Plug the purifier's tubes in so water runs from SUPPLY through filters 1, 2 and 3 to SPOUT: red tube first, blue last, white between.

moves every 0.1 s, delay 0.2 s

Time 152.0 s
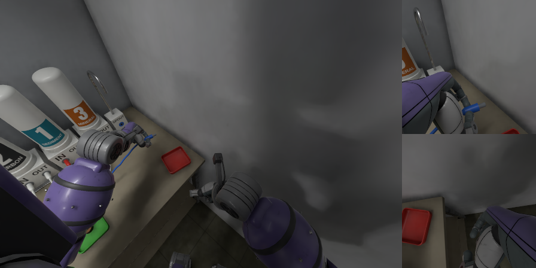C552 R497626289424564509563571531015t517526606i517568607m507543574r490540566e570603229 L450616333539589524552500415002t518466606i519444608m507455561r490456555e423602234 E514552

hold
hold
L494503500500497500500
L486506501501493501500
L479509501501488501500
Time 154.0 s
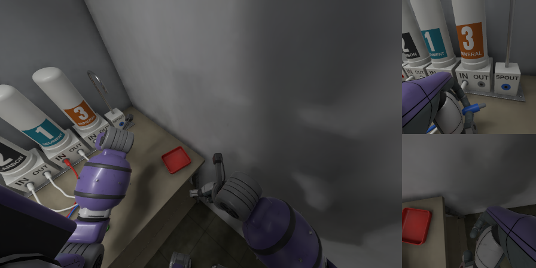C552 R497626289424564509563571531015t517526606i517568607m507543574r490540566e570603229 L413631341495591542600505501002t518466606i519444608m507455562r490457556e435606245 E514552

L491505507500481501500e509498525
L493506507499481501500e514497527
L494506507499481500500
L493507507500481500500
L492507507500481500500
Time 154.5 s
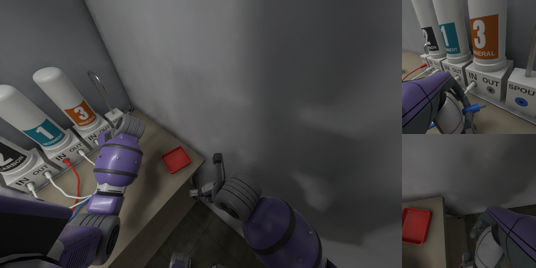C552 R497626289424564509563571531015t517526606i517568607m507543574r490540566e570603229 L409634344481591538594506532002t518466606i519444608m507455562r490457556e440604259 E514552

L493508506499481500500
L493508507499481500500
L493508507500481500500
L494507506500483500500
L495507505500485500500
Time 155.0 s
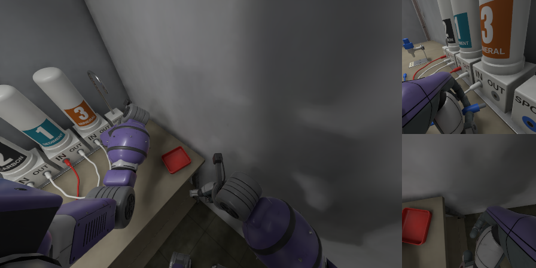C552 R497626289424564509563571531015t517526606i517568607m507543574r490540566e570603229 L404639348468591527575506566002t518466606i519444608m507455562r490457556e446599275 E514552

L495505504500487500500
L496504503500490500500
L498502502
hold
L500499500500500500500
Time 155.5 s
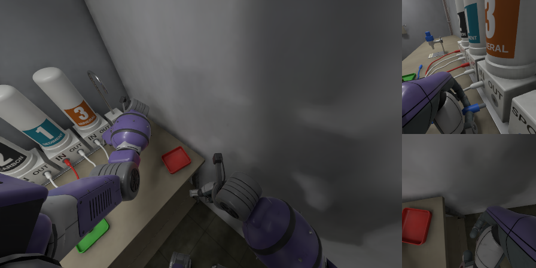C552 R497626289424564509563571531015t517526606i517568607m507543574r490540566e570603229 L402641349464591521563507577002t518466606i519444608m507455562r490457556e447593285 E514552

hold
L499500501
L495499504499498499500
L490499507499496499500
L490499507
L493500505
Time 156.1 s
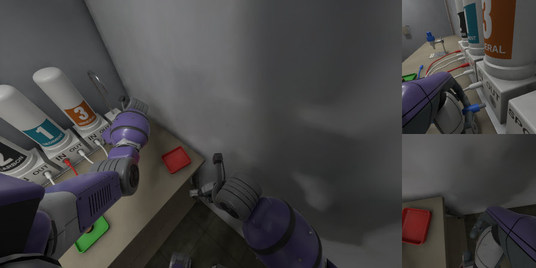C552 R497626289424564509563571531015t517526606i517568607m507543574r490540566e570603229 L400641351464591519560507580002t518466606i519444608m507455562r490457556e446590288 E514552

L496499503
L497499503
L498500502
hold
Lt503484491i503516489
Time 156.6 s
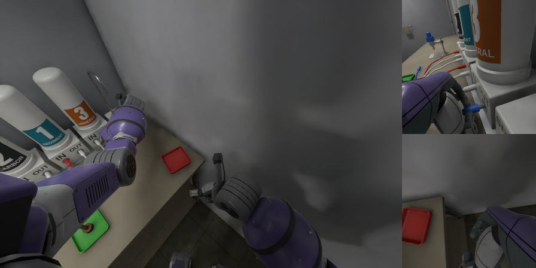C552 R497626289424564509563571531015t517526606i517568607m507543574r490540566e570603229 L398641352464591519560507580002t518466606i519444608m507455562r490457556e445588291 E514552

Lt503481489i504518487
L499500501t504477486i505522483
L498501503502500503500t505474483i506524480
L496501505505499506500t505472480i507526477
L495500506505499507500t505471479i507526476
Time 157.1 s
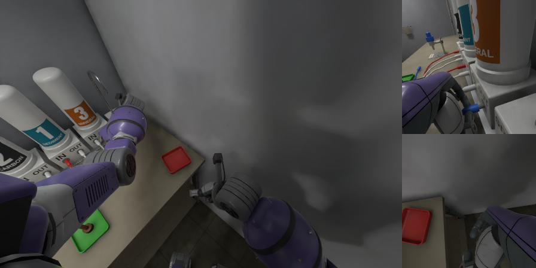C552 R497626289424564509563571531015t517526606i517568607m507543574r490540566e570603229 L398641353463591520560507580001t518466606i519444608m507455562r490457556e445588291 E514552

L494498508505499506500
L494498508503499504500i507527476
L493497509502499503500
L493497510502498502500t507473481
L493497511502498501500t506473479i507529477
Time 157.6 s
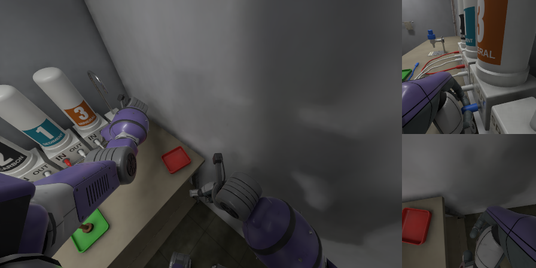C552 R497626289424564509563571531015t517526606i517568607m507543574r490540566e569603229 L396641355455586524557508582000t516463605i518442608m507455562r490457556e445587293 E514552

L490497509501500500500
L488497506501503500500
L490497506501502501500t508476482
L494498507500499501500
hold
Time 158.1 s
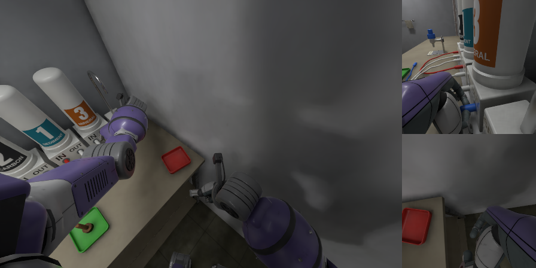C552 R497626289424564509563571531015t517526606i517568607m507543574r490540566e570603229 L395641356454585524557507582000t513461604i518440608m507455562r490457556e444585294 E514552

L494498507
hold
hold
L495499504
L497499502
L498499501
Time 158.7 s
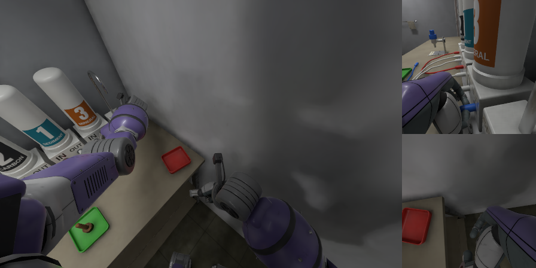C552 R497626289424564509563571531015t517526606i517568607m507543574r490540566e569603229 L395641356453585524556507583000t513461604i518440608m507455562r490457556e444584296 E514552

L500499499i507529478
Lt507482489i505523484m500501503r500501502
Lt505496498i502508495m500502507r500501505
Lt503508502i499495500m500500508r500503507
Lt503511503i499493500m500500509r500502507
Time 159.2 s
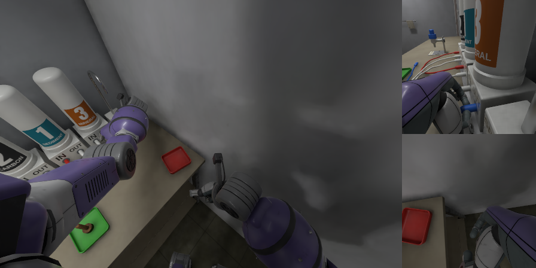C552 R497626289424564509563571531015t517526606i517568607m507543574r490540566e570603229 L395640355453585524556507583000t515463605i519441608m507456567r490458559e445585294 E514552

Lt502511503i498492500r500501505
Lt501505500i499496500r500500503
Lt500500499i500499500
L500499499t500500499i500499500
L503493498t499501499m499500501
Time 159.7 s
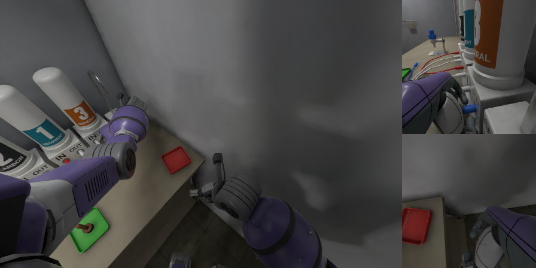C552 R497626289424564509563571531015t517526606i517568607m507543574r490540566e570603229 L395640356453585524556507583013t518473607i517433608m507456574r490460566e445585294 E514552

L507487496500501499500
L508490496499505499500
L507497495499510499500
L506500494499515499500
L507500492498517499500
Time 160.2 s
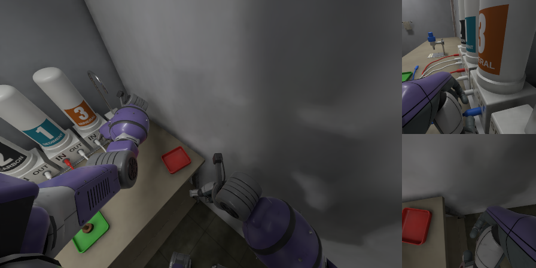C552 R497626289424564509563571531015t517526606i517568607m507543574r490540566e570603229 L398636354456586527562507578015t517474606i517432608m506456575r490460566e446591287 E514552

L510499491499518498500
L512498490500519497500e493518466
L513497489500519496500e491516464
L514495488501518496500
L517494486502518495500e490512465
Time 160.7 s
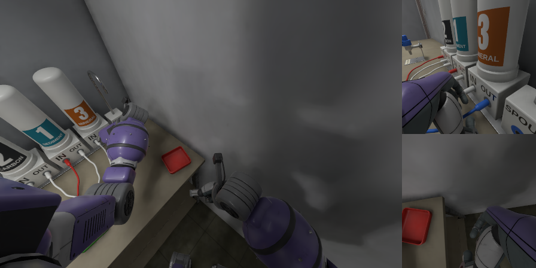C552 R497626289424564509563571531015t517526606i517568607m507543574r490540566e570603229 L404636350471588538585505553015t517474606i517432608m506456575r490460566e443601270 E514552

L519492485503517493500e482508466
L520489485503516491500e483505468
L521485485503516491500e489503471
L521478487502517493500e490502477
L519470490501518495500e491501485
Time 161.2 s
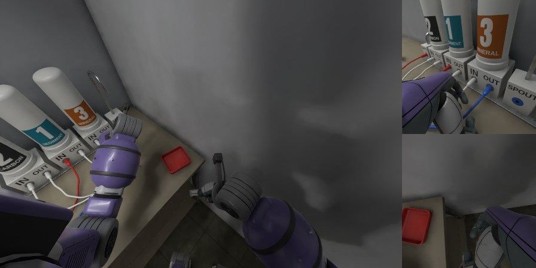C552 R497626289424564509563571531015t517526606i517568607m507543574r490540566e570603229 L416631342497588548597491524015t517474606i517432608m506456575r490460566e437605252 E514552

L515462494499519499500e493499496
L511457498499518502500e489496505
L507457502499516504500
L505459504499515505500
L503465504500512505500
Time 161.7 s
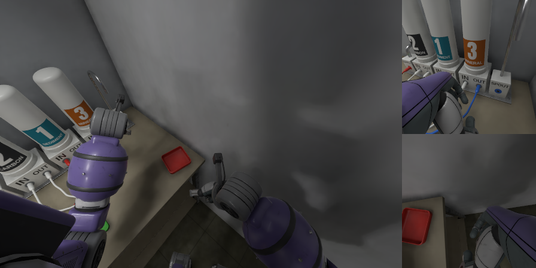C552 R497626289424564509563571531015t517526606i517568607m507543574r490540566e570603229 L424611339513588545599490492015t517474606i517432608m506456575r490460566e431604251 E514552

L501474503500508505500
L500487502500504503500
L500496501
hold
hold
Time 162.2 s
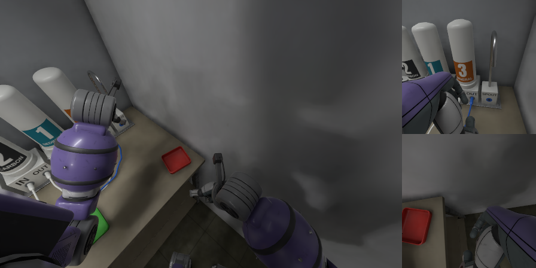C552 R497626289424564509563571531015t517526606i517568607m507543574r490540566e570603229 L424599340513589543598497479015t517474606i517432608m506456575r490460566e427602256 E514552

hold
B499501505
B498504513
B497507522
B496509530
B494512538
B493514547
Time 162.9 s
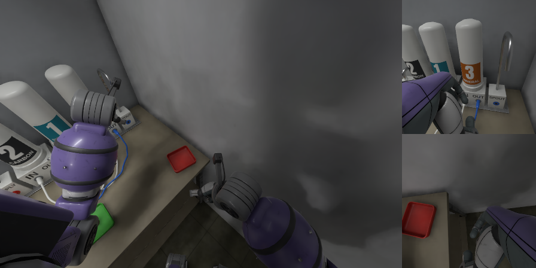C552 R497626289424564509563571531015t517526606i517568607m507543574r490540566e570603229 L424599340513589543598497479015t517474606i517432608m506456575r490460566e427602256 E514552

B491516555
B490518562
B490520567
B489521571
B488522575
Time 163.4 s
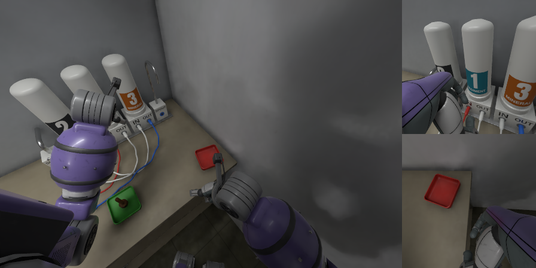C552 R497626289424564509563571531015t517526606i517568607m507543574r490540566e570603229 L424599340513589544598497479015t517474606i517432608m506456575r490460566e427602256 E514552

B487523579
B487524583
B487524582
B487524582
B487524582
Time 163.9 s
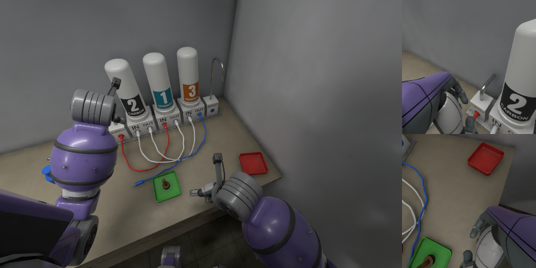C552 R497626289424564509563571531015t517526606i517568607m507543574r490540566e572603227 L424599340513589543598496479015t517474606i517432608m506456575r490460566e430602258 E514552

B487524582
B487523577
B488522574
B489520570
B490518564
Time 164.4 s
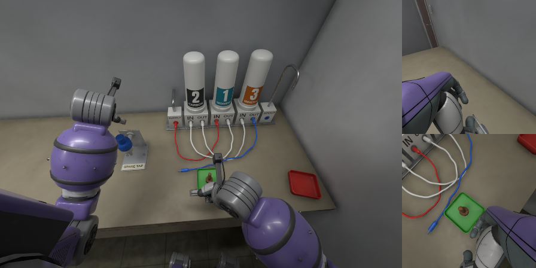C552 R497626289424564509563571531015t517526606i517568607m507543574r490540566e571603227 L424599340513589544598496479015t517474606i517432608m506456575r490460566e429602258 E514552

L501500500500500500500 B491517557
B492516551
B494513543
B495510535
B496508527
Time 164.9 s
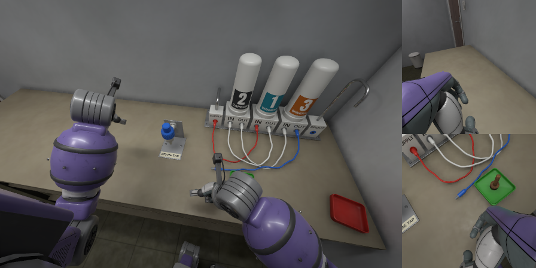C552 R497626289424564509563571531015t517526606i517568607m507543574r490540566e570603229 L425599340513589544598496479015t517474606i517432608m506456575r490460566e427602256 E514552

B497505518
B499502509
hold
hold
hold
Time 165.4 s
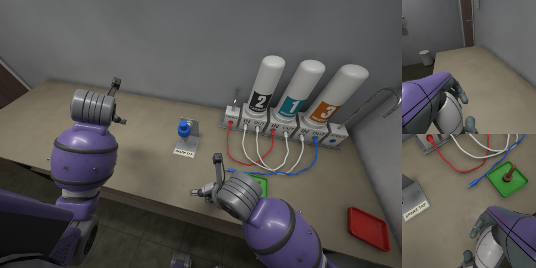C552 R497626289424564509563571531015t517526606i517568607m507543574r490540566e570603229 L425599340513589544598496479015t517474606i517432608m506456575r490460566e427602256 E514552

hold
R504500503502497498500
R510500506504494496500
R514501508506491494500
R517501510507488493500
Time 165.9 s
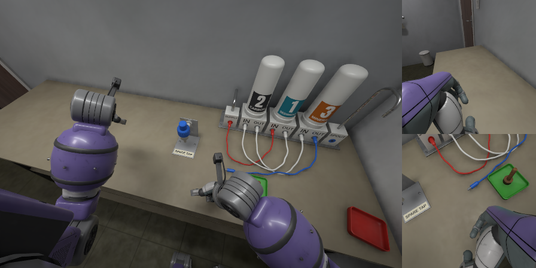C552 R500626290426567507564567538015t517526606i517568607m507543574r490540566e572602230 L425599340513589544598496479015t517474606i517432608m506456575r490460566e427602256 E514552

R519501511508487492500
R521501513509487491500
R521502513509487492500
R521503513509486492500
R521503513509486491500
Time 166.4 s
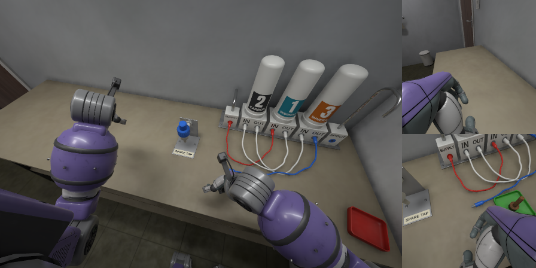C552 R511628296435576502560550562015t517526606i517568607m507543574r490540566e582597233 L425599340513589544598496479015t517474606i517432608m506456575r490460566e427602256 E514552

R521503513508487491500
R521504513508487492500e520485504
R520505512509487492500
R520505512509487492500
R521506513509487492500
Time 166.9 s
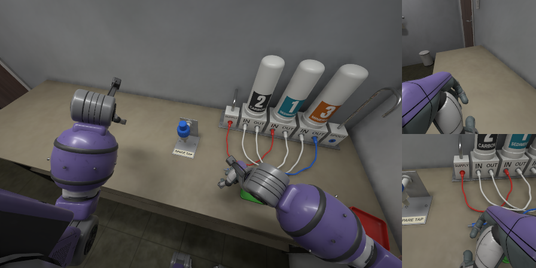C552 R522630303448586500548529582015t517526606i517568607m507543574r490540566e592590235 L424599340513589544598496479015t517474606i517432608m506456575r490460566e427602256 E514552

R520507512508487492500
R519509511508487492500
R515511510509487492500
R512513508509487492500
R508512505508488492500
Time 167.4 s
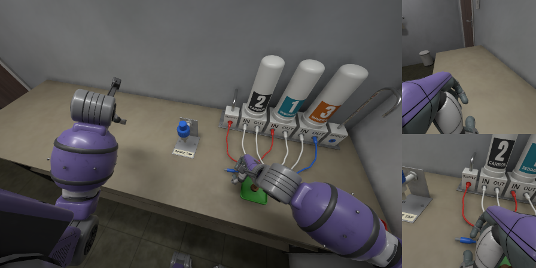C552 R531634309460592502531511594015t517526606i517568607m507543574r490540566e599584234 L425599340513589544598496479015t517474606i517432608m506456575r490460566e427602256 E514552

R504510502506491494500
R501506501504495497500
R500502500
hold
hold
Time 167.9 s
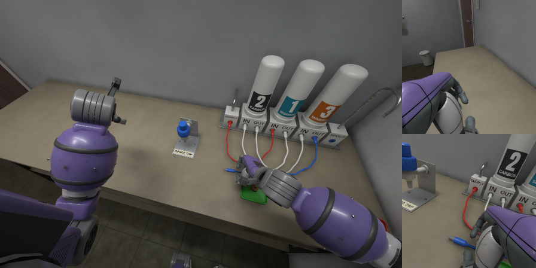C552 R534639311468594506518500598015t517526606i517568607m507543574r490540566e600583232 L425599340513589544598496479015t517474606i517432608m506456575r490460566e427602256 E514552

R498509508
R495518516e489506514
R493519515500500499500e488507513
R494516510500500499500
R496513504
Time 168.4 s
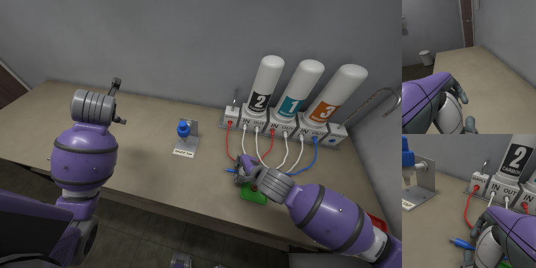C552 R532645315468595506518500598015t517526606i517568607m507543574r490540566e597586236 L425599340513589544598496479015t517474606i517432608m506456575r490460566e427602256 E514552

R498511501
hold
hold
R500500500
Rt501505500i501495500
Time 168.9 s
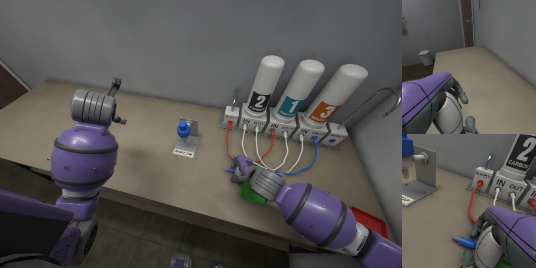C552 R531649316468595506518500598015t517526606i517568607m507543574r490540566e594588237 L425599340513589544598496479015t517474606i517432608m506456575r490460566e427602256 E514552

hold
hold
Ri500495500
Rt500501500
Rt500502500i500495500
Rt500503500i501495500
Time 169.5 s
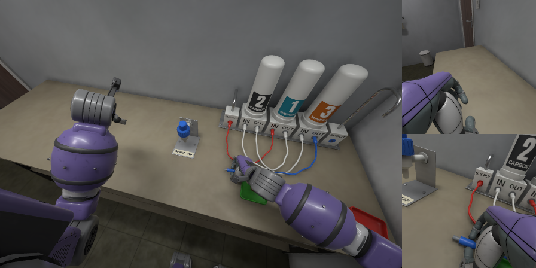C552 R531649316468595506518500598006t518531606i518560608m507543574r490540566e594588237 L425599340513589544598496479015t517474606i517432608m506456575r490460566e427602256 E514552

Rt500504500i501495500
Rt500502499i500498499
Rt501507496i501493495m500500498r500500498
Rt501512493i502489492m500500497r500500497
Rt502513493i503488492m500500497
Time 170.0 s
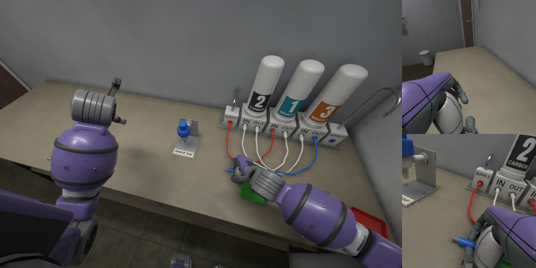C552 R531649316468595506518500598002t518533606i518557608m507543573r490540566e594588237 L425599340513589544598496479015t517474606i517432608m506456575r490460566e427602256 E514552

Rt502514494i503486493m500500497r500500497
Rm500500497r500500497
Rt501513494i503487493m500500497
Ri503487492m500500497r500500497
hold
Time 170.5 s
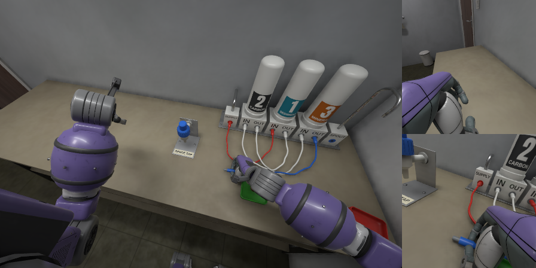C552 R531649316468595506518500598001t518534606i518557608m507543568r490540561e594588237 L425599340513589544598496479015t517474606i517432608m506456575r490460566e427602256 E514552

R500495500t503521487i505480486m500500497r500501497
R501487500t504528480i506475479
R502476500m500501498
R503465500500501500500t504529479i507474478m500501498r500501499
R506457501499503501500
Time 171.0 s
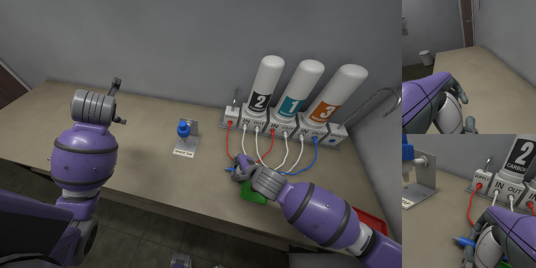C552 R532644316468595506519500598000t518535606i519557607m507543564r490541557e596586237 L425599340513589544598496479015t517474606i517432608m506456575r490460566e427602256 E514552

R510452501499505501500m500501499r500501499e515483506
R517450501500508501500e517481504
R524453501500512501500e516482501
R531458501499515501500e515482497
R538464501499517502500e516481493
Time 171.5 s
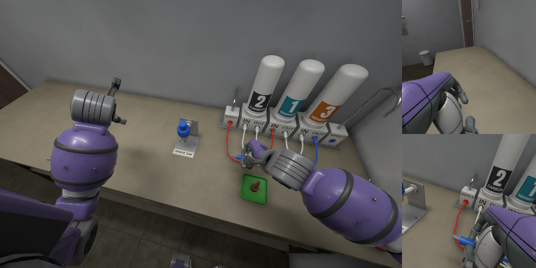C552 R540616317468594511534501594000t518536606i518557608m507545563r490543556e604577238 L424599340513589544598496479015t517474606i517432608m506456575r490460566e427602256 E514552

R545472502499518502500e517480489
R550482502499518502500e517481485
R552488502499518502500e516481483
R553493502499518501500e514482483
R553497502499518501500
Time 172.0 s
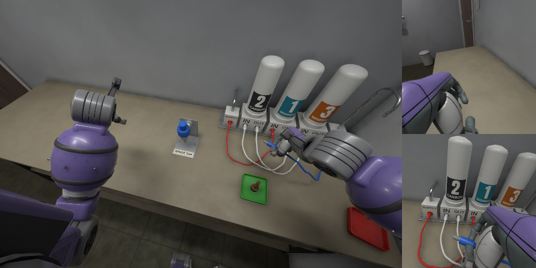C552 R566605318469593520563504578000t518536606i518557608m507545563r490543556e613567232 L425599340513589543598496479015t517474606i517432608m506456575r490460566e427602256 E514552

R555500502500518502500
R553504502500517502500
R554507502499518501500
R552510502499518501500
R551513502499518501500
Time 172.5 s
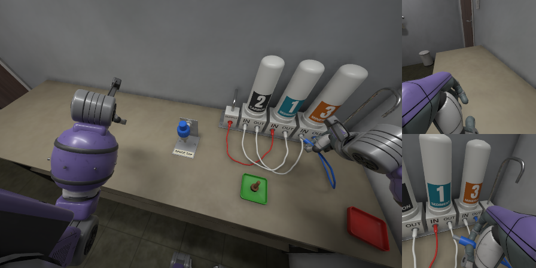C552 R592606320473592527583507556000t518536606i518557608m507545563r490543556e617560224 L425599340513589544598496479015t517474606i517432608m506456575r490460566e427602256 E514552

R551517503500518501500e501499499
R549520503500518501500
R549523505499518501500
R545525508499518502500
R542530512500518501500
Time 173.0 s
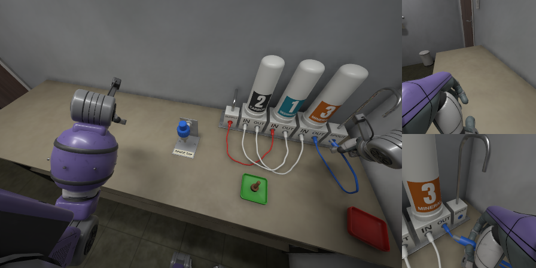C552 R620615322481592534596511526000t518536606i518557608m507545563r490543556e617561224 L425599340513589544598496479015t517474606i517432608m506456575r490460566e427602256 E514552

R538535516500518501500
R530537519500518501500
R521536521499518501500
R513532520499517501500
R507526518500516501500
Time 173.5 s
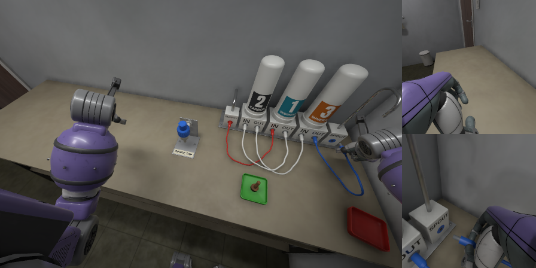C552 R639635331490592538598515489000t518536606i518557608m507545563r490543556e608572240 L424599340513589544598496479015t517474606i517432608m506456575r490460566e427602256 E514552

R503516512500511500500
R500507505500505499500
hold
R500500500
hold
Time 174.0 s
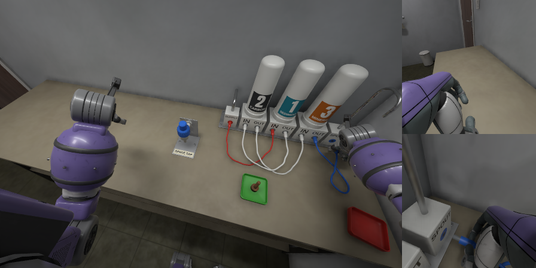C552 R641641335495592539596515476000t518536606i518557608m507545563r490543556e600575251 L425599340513589544598496479015t517474606i517432608m506456575r490460566e427602256 E514552

hold
hold
R500501507499502500500
R500503514499504501500
R500502514
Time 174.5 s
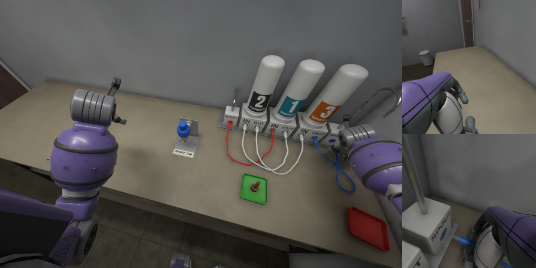C552 R641641337495592538595515475000t518536606i518557608m507545563r490543556e599574254 L424599340513589544598496479015t517474606i517432608m506456575r490460566e427602256 E514552

R501501508499501500500t504528480i507473477r499501499
R502499505
R501499505
hold
R500500502
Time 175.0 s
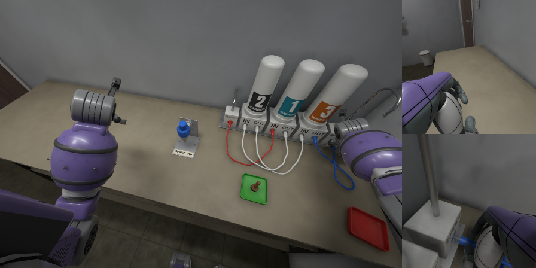C552 R641641341496593537595516473000t517536606i518557608m507545563r489543555e594572262 L424599340513589544598496479015t517474606i517432608m506456575r490460566e427602256 E514552

hold
hold
R500499502502500499500
R500498502503501499500
R501497502503501499500
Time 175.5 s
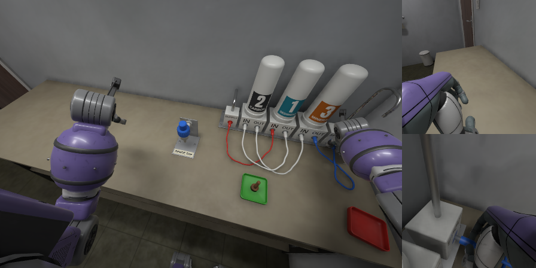C552 R641641341497592539595515473000t517536606i518558608m507545563r489543555e594572262 L425599340513589544598496479015t517474606i517432608m506456575r490460566e427602256 E514552

R501497503504501499500
R501497504505501499500
R500497506506501498500
R500497508507501498500
R500497510508502498500
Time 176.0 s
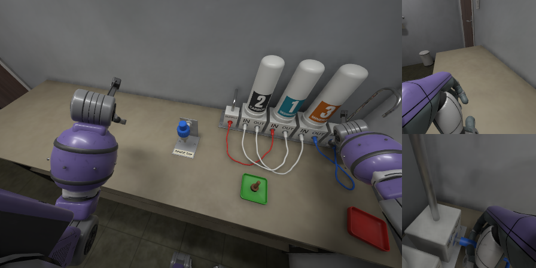C552 R642641342499590544595515471000t515537606i518558608m507545563r489543555e595574259 L424599340513589544598496479015t517474606i517432608m506456575r490460566e427602256 E514552

R500497510506502498500
R499496512505502499500
R498496513503502499500t509526480i508471475
R497496513501501500500t508526479i507471477
R500496513501499500500
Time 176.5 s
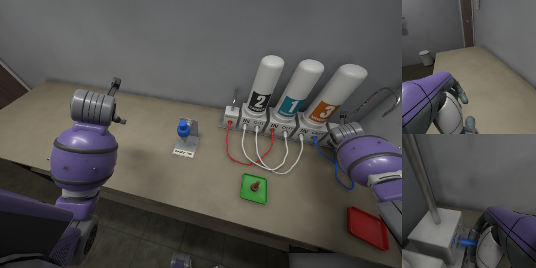C552 R642641344504586551593515468000t513537605i518559608m507545563r489543555e594575260 L425599340513589544598496479015t517474606i517432608m506456575r490460566e427602257 E514552

R503496513502497500500
R501496512
R499496513501500500500
hold
hold
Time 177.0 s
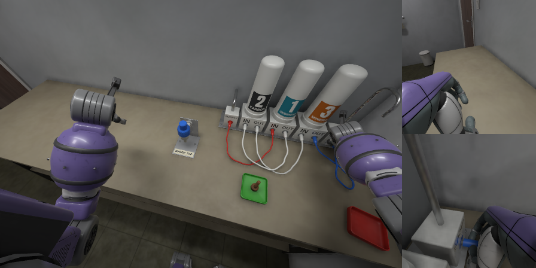C552 R643641346504586551593515467000t510538604i518559608m507545563r489543555e593574262 L425599341513589544598496479015t517474606i517432608m506456575r490460566e427602257 E514552

hold
R497496514501500500500
R495495516501501500500
Rt511525482
R496497512
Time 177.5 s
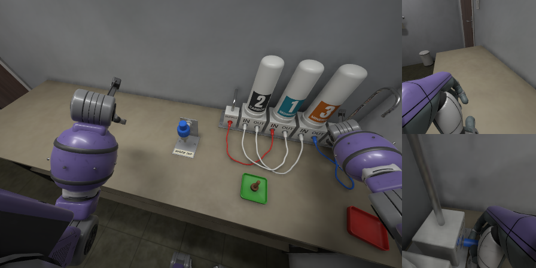C552 R642640347506586551592515465000t510539604i518560608m507545563r489543555e591573264 L424599341513589544598496479015t517474606i517432608m506456575r490460566e427602257 E514552

R501498511502496500500
R505498511502493500500
R505498510
hold
R501497511501499500500
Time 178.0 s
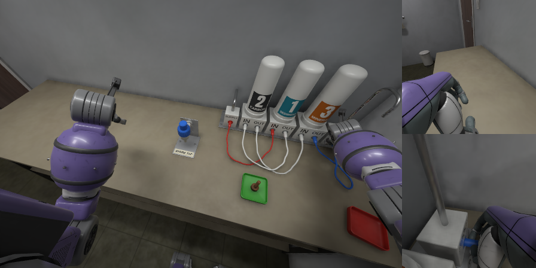C552 R643640347504586551594515468000t509539603i518560608m507545563r489543555e592573264 L425599341513589544598496479015t517474606i517432608m506456575r490460566e428602257 E514552

R498497512501501500500
hold
R498497512
hold
hold
